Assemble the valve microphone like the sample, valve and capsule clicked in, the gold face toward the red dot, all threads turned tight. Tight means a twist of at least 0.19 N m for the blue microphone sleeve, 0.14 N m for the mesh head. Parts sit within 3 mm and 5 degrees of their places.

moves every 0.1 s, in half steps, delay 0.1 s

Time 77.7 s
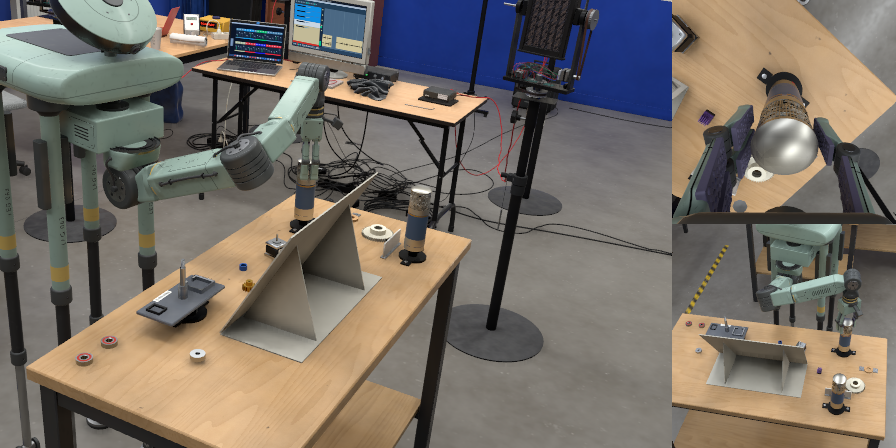C524 R494682733500600500470500595059e462652654

R500500500500394500500e500500500
R502500499500394500500e496494498
R500500500500392500500e500500500
R500500500500394500500e499500498
R500500500500394500500e503506501
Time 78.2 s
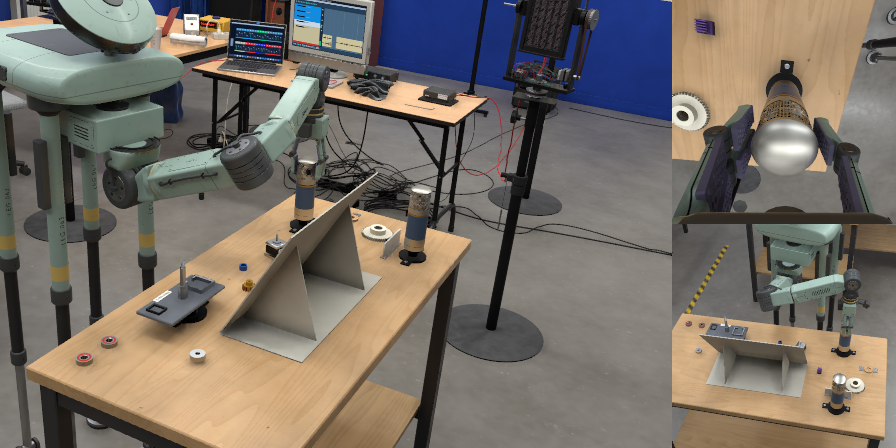C524 R494682733500600500403500523059e463652654

R499500498500394500500e499498498
R500500500500392500500e499498498
R500500500500392500500e497494499
R500502500500394500500e501502502
R500500500500394500500e500500500
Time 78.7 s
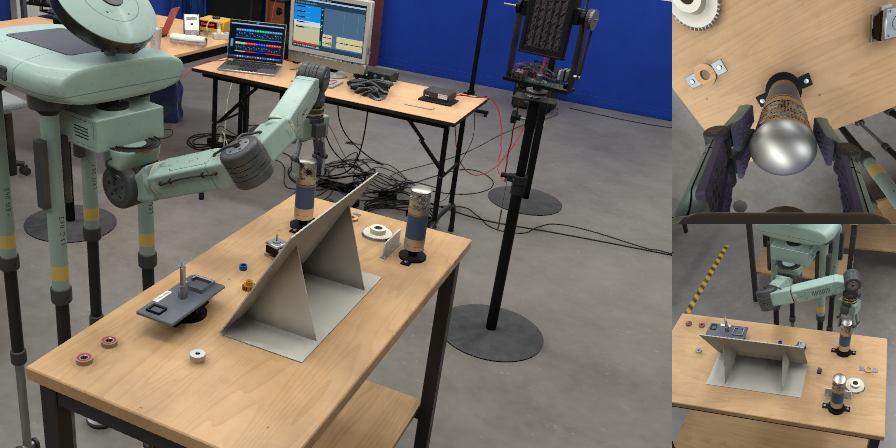C524 R494682733500600500429500429059e462652654

R500500500500394500500e501502502
R500500500500394500500e500500500
R500500500500394500500e503504501
R500500500500394500500e500500500
R500500500500392500500
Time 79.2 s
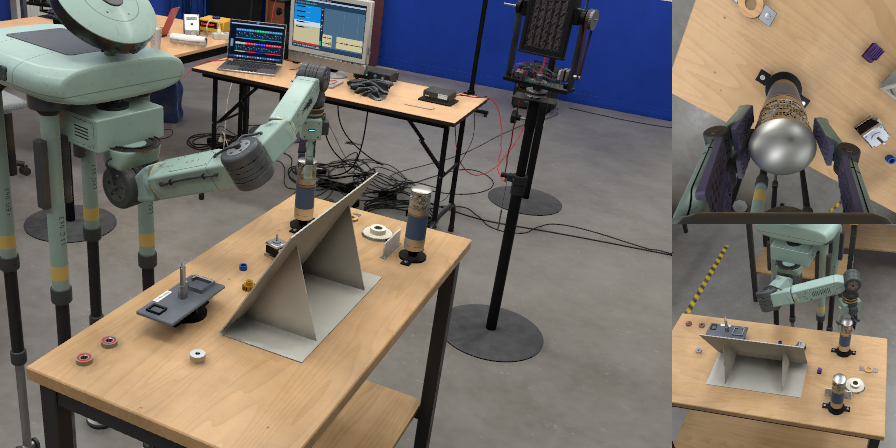C524 R494682733499600500523500403059e463652654

R500498500500392500500e504508502
R501500502502400499500e500500500
R500500500499440498500
hold
R500500500500498500500
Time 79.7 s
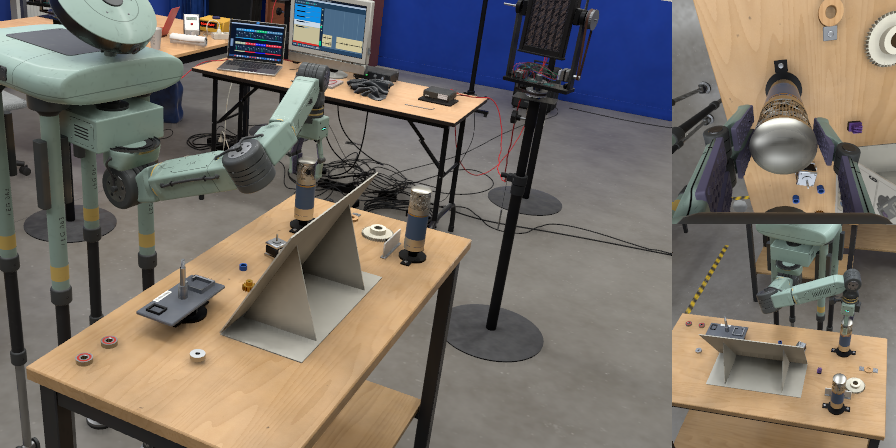C524 R494682733500600500585500447059e464654654

hold
R500500500500500500460
R500500500500504500460
R500500500500510500460
R500500500500524500460
R500500500500544500490
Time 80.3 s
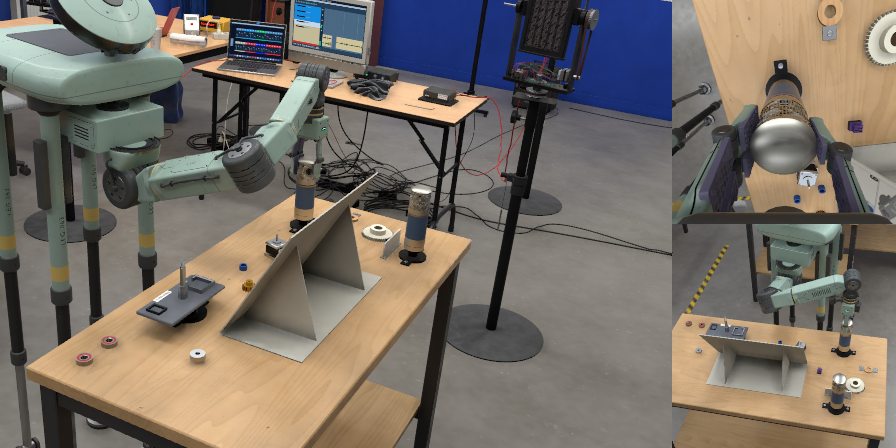C524 R494682733500600500583500445050e463653654

R500500500500572500490
R500500500500596500490
R500500500500604500500
R500500500500606500500
R502500499500606500500e487480499
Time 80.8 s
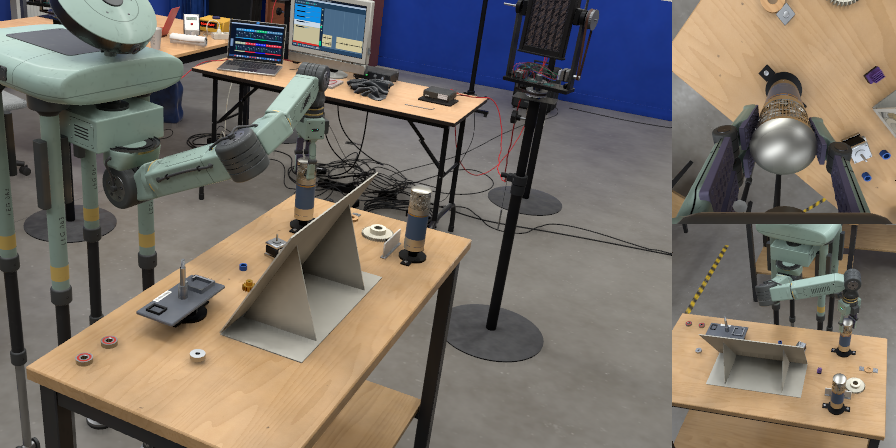C524 R494682733500600500525500403049e459646653

R502500499500606500500e499500498
R502500499500608500500e499500498
R502500499500608500500e502504499
R502500499500608500500e497496499
R502500499500606500500e499498498
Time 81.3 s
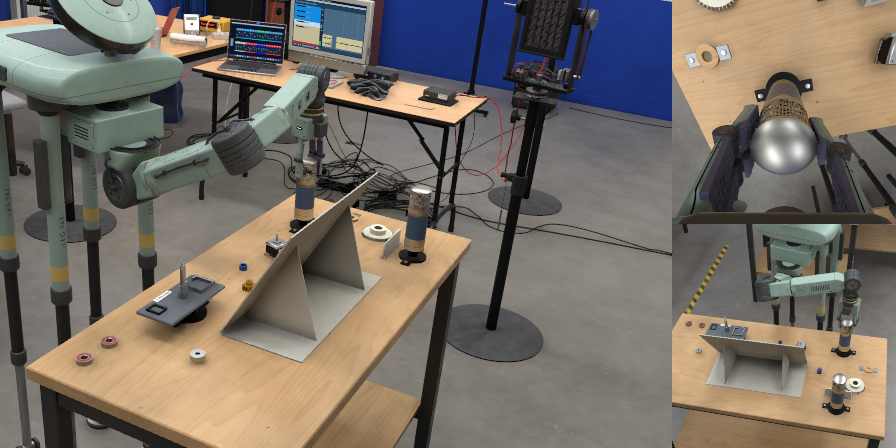C524 R494682733500600500431500428049e458644653

R502500499500608500500e499498498
R502500499500610500500e500500500
R501500497500608500500e502504499
R501500497500608500500e499500498
R501500497500606500500e502504499
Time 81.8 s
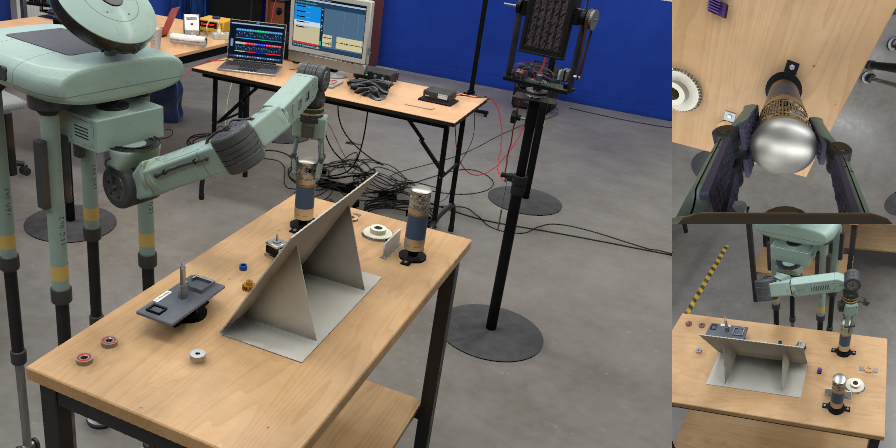C524 R494682733500600500403500522049e458643653

R501500497500610500500e500500500
R501500497500608500500e500500500
R501500497500606500500e502504499
R501500497500606500500e500500500
R499500498500608500500e502504499
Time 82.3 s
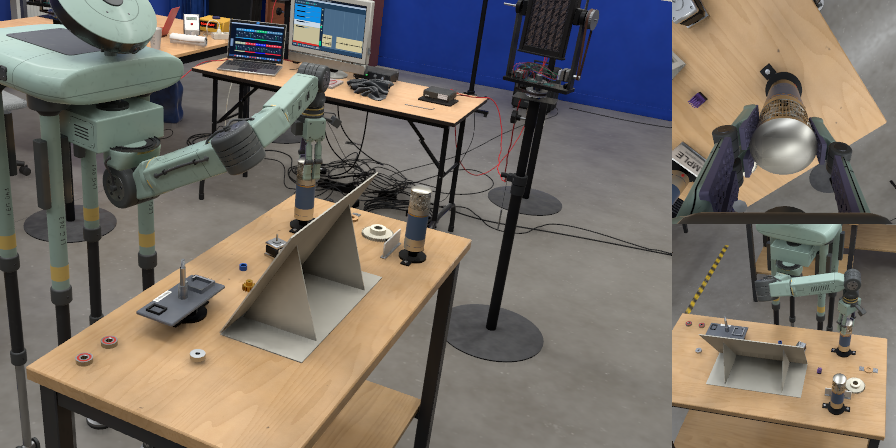C524 R494682733500600500468500595049e458643653

R499500498500608500500e500502500
R499500498500606500500e500500500
R499500498500608500500e502504499
R499500498500608500500e499498498
R499498498500610500500e497496499
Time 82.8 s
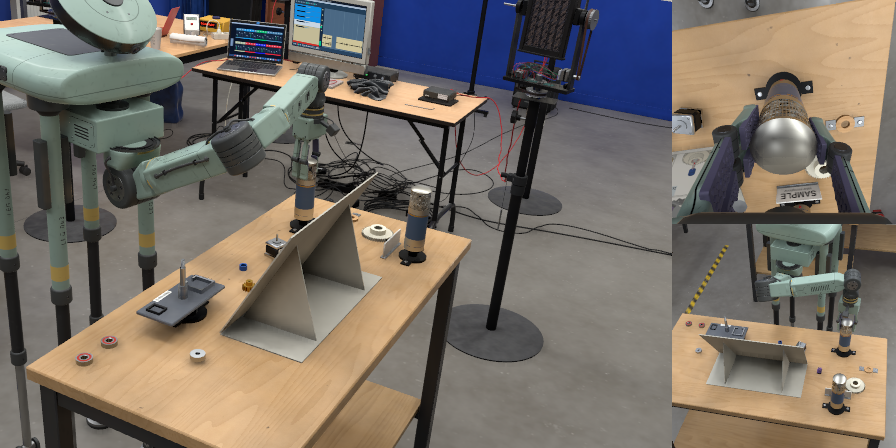C524 R494682733500600500564500577049e458644653

R499498498500604500500e496494501
R499498498500594500500
R499498498500576500500
R500498500500544500500
R500498500500516500500
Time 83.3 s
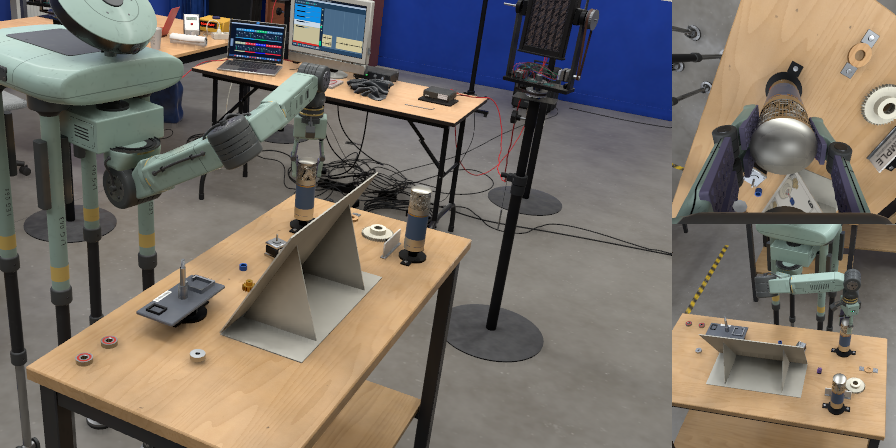C524 R494682733500600500600500497049e455639653

hold
hold
hold
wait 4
R500496500500488500510
R500496500500472500500
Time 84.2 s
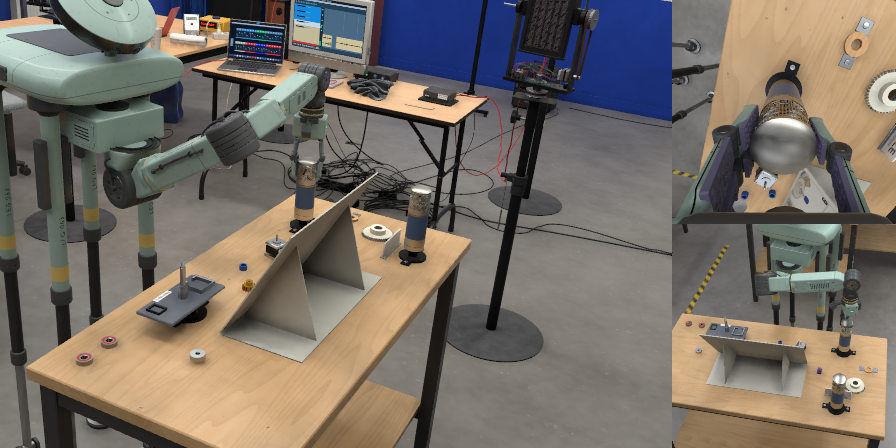C524 R494682733500600500600500491049e454638654

R500498500500438500500e519530497
R500502500500408500500
R500502500500396500500
R500500500500394500500e526544502
R500500500500392500500
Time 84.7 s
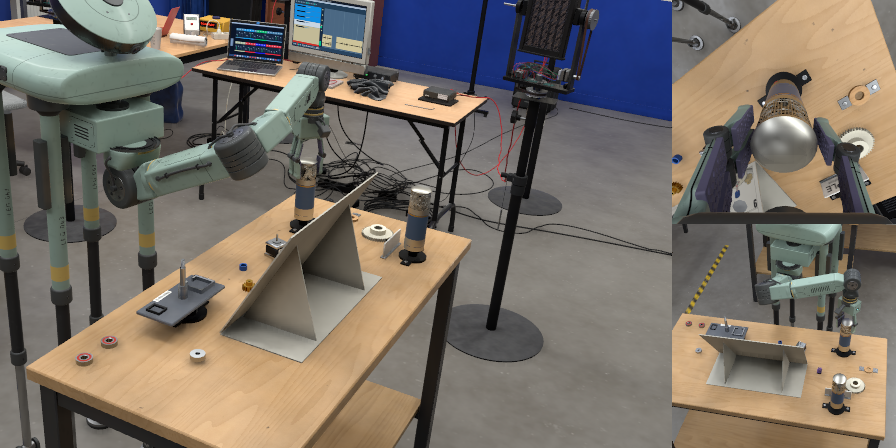C524 R494682733500600500580500560059e459646653

R500502500500394500500e511520502
R500500500500394500500e504506502
R499500498499394498500e500500500
R500500500500394500500e503504501
R500500500500392500500e498496501
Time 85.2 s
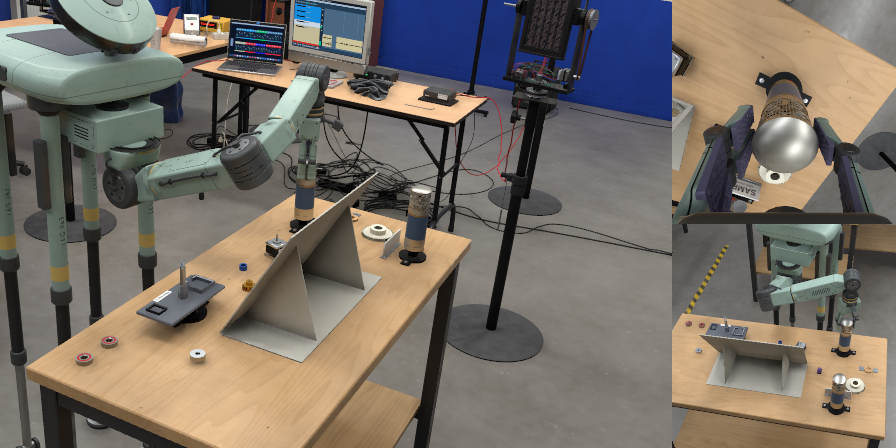C524 R494682733500600500490500600059e462652654

R500500500500394500500
R500500500500394500500e500500500
R501500502500392500500e497494499
R500500500500394500500e496492498
R500500500500392500500e500500500
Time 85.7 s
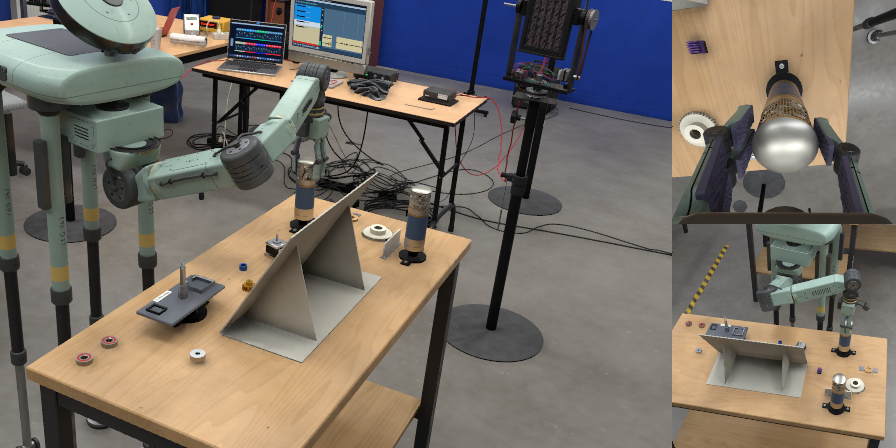C524 R494682733500600500410500544059e463652654

R499500498500392500500e499500498
R500500500500394500500e503506501
R500500500500392500500e500500500
R500500500500392500500e496494498
R500500500500392500500e499498498
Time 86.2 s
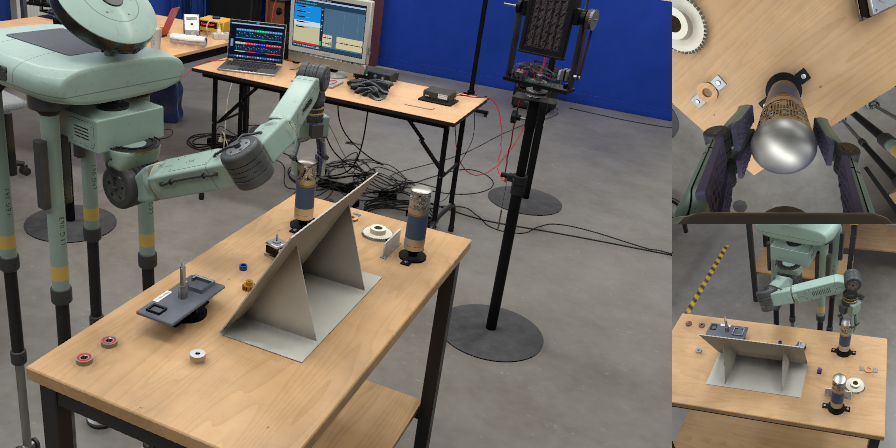C524 R494682733500600500415500447059e463652654

R500500500500392500500e500500500
R500500500500394500500e500502500
R500500500500396500500e500500500
R500500500500394500500e503504501
R500500500500394500500e500500500
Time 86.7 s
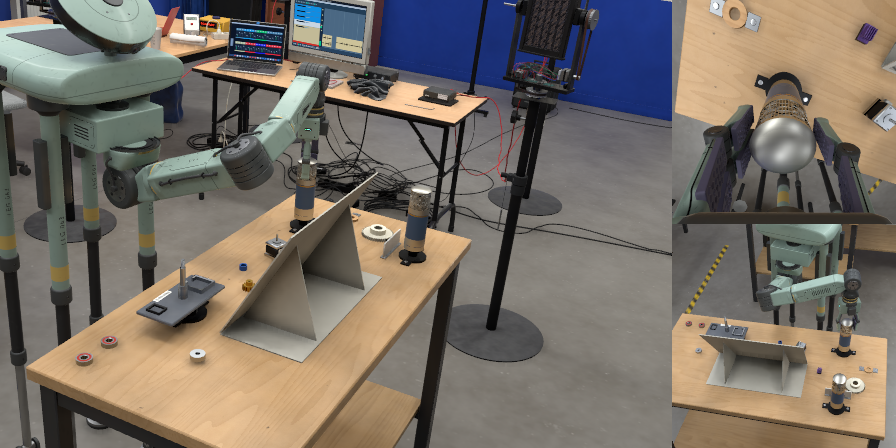C524 R494682733500600500502500400059e463652654

R500500500500394500500e500502500
R500500500500396500500
R500500500500400500500
R500500500500436500500
hold
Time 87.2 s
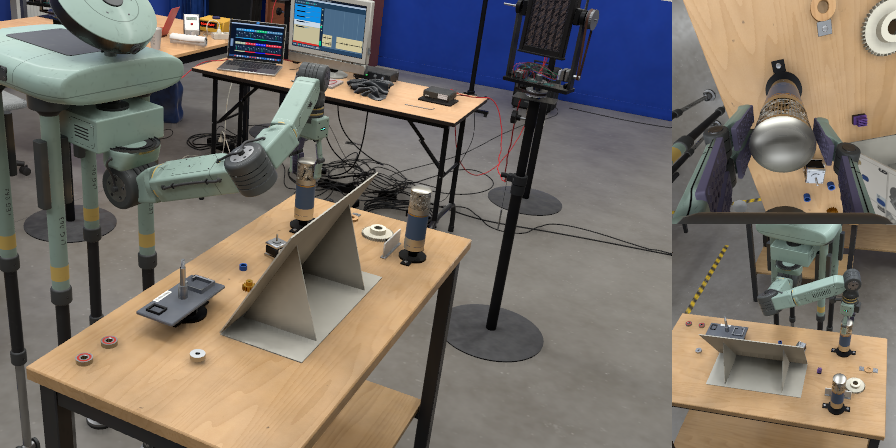C524 R494682733500600500582501443059e465656655

R500500500
hold
R500500500500500500500
R500500500
R500500500500502500460
R500500500500504500460
R500500500500516500460
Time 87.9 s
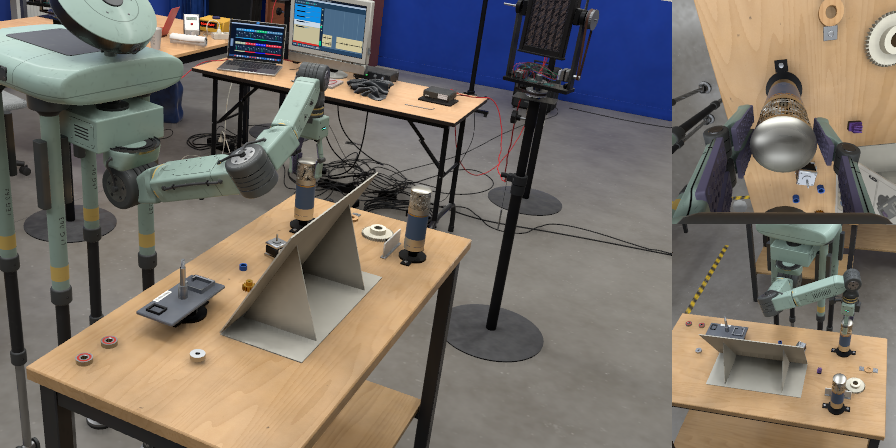C524 R494682733500600500584500446059e465657655

R500500500500534500460
R502500499500558500490
R502500499500586500490
R502500499500602500490
R502500499500606500500e474454493
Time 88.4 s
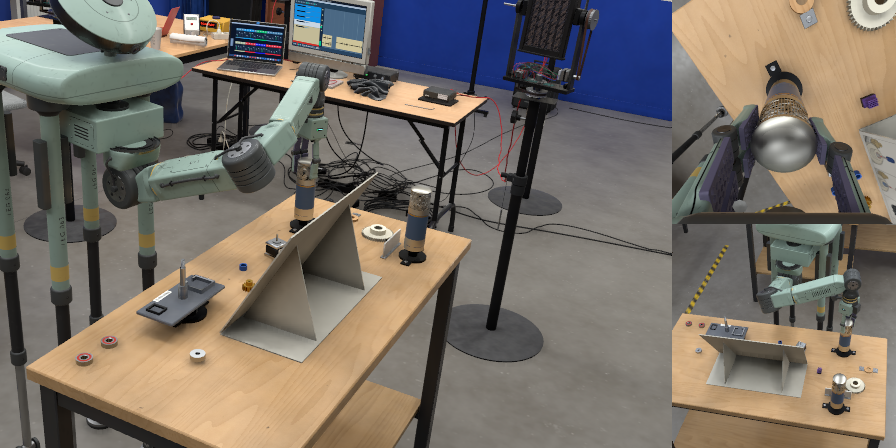C524 R494682733500600500561500421049e463653654

R502500499500608500500
R502500499500606500500e480468499
R502500499500608500500e491484501
R502500499500606500500e501502502
R502500499500608500500e497496499
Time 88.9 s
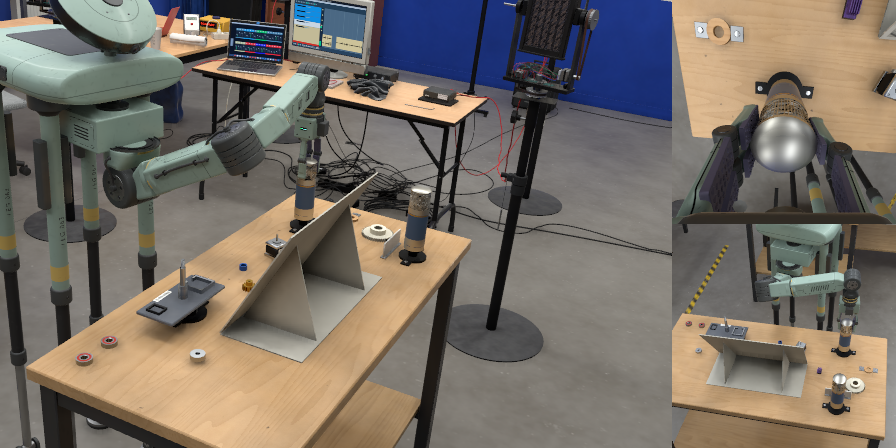C524 R494682733500600500456500410049e458643653

R501500497500608500500e498496501
R501500497500606500500e497494499
R501500497498606501500e501500502
R501500497500608500500e503504501
R501500497500608500500e500500500
